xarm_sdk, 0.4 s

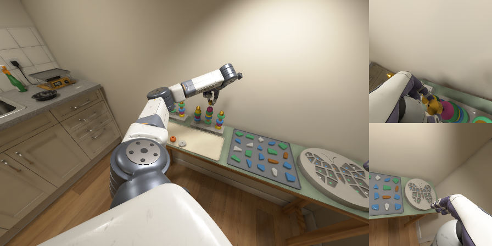R 478 31 423, 0 0 -100, 100 0 0, 96, tips 15 -12 123, 21 106 124, 4 106 125, -13 107 122, -28 104 102. L 540 594 223, -1 -1 -100, -2 -100 1, 14, tips 15 -26 124, 16 -64 125, 7 -45 63, -10 -43 56, -22 -42 51. Base. Head 63 40. Camera 90 76 608, 35 68 -64, 89 -46 0
right.set_servo_cartesian([478.0, 30.8, 423.3, -180.0, 0.0, 89.9])
right.set_gripper_position(850)
right.move_thumb(14.9, -12.0, 123.1)
right.move_index(21.1, 105.6, 124.2)
right.move_middle(3.9, 106.3, 125.3)
right.move_ring(-12.5, 106.7, 121.6)
right.move_little(-28.1, 104.4, 102.2)
left.set_servo_cartesian([540.2, 593.5, 223.2, 179.4, 0.4, -1.2])
left.set_gripper_position(123)
left.move_thumb(15.2, -25.6, 124.4)
left.move_index(15.6, -63.9, 125.4)
left.move_middle(6.6, -45.0, 62.8)
left.move_ring(-10.1, -43.2, 55.5)
left.move_little(-21.9, -41.6, 50.7)
base.move(0.0, 0.0, 0.0)
head.move(62.7, 39.8)

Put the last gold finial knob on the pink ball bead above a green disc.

right.set_servo_cartesian([477.2, 30.8, 423.5, -180.0, 0.0, 90.0])
left.set_servo_cartesian([542.5, 595.6, 222.3, 179.8, 0.0, -1.2])
left.set_gripper_position(0)
left.move_thumb(16.2, -38.8, 121.3)
left.move_index(17.2, -51.4, 121.7)
left.move_ring(-10.3, -43.5, 55.3)
left.move_little(-21.3, -40.8, 51.4)
base.move(-0.1, -0.2, 0.0)
head.move(62.6, 39.7)
